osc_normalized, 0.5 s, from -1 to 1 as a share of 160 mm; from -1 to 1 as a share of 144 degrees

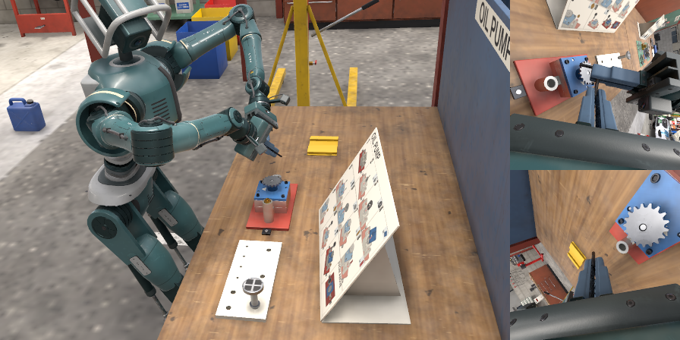R 450 -63 1013, 45 53 -71, -47 -54 -70, 4. L 422 -32 1019, 21 -84 -50, -46 -54 71, 4. Base. Camera 679 -1374 1743, -18 84 -51, 98 17 -8

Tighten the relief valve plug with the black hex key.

[0.000, 0.000, 0.000, 0.000, 0.000, 0.000, 1.00, 0.000, 0.000, 0.000, 0.000, 0.000, 0.000, 0.55, 0.000, 0.000, 0.000]
